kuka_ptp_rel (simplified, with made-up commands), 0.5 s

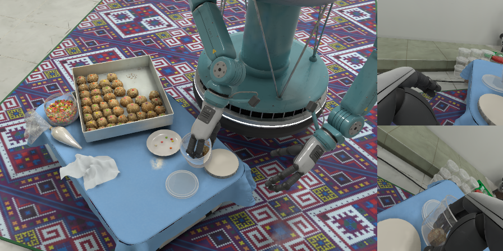R joints 16 -3 -32 73 -46 -53 78, 441 -94 65, -4 1 -100, 92 -39 -4, 30, tips 16 24 124, 21 70 125, 4 70 125. L joints 29 15 -51 39 3 29 74, 428 93 38, 3 -75 -66, -100 -4 0, 95, tips 15 8 124, 21 -102 125, 4 -102 126. Torso joints 24. Camera 1102 39 851, -67 -18 -72, -28 96 2

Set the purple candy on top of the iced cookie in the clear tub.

R: PTP_REL {A1 7.16, A2 0.15, A3 -1.15, A4 -2.51, A5 11.04, A6 -11.87, A7 9.21}
R: GRIP(15.8)
R: SET_middle({middle_x -0.6, middle_y -1.6, middle_z -0.6})
L: GRIP(95.2)
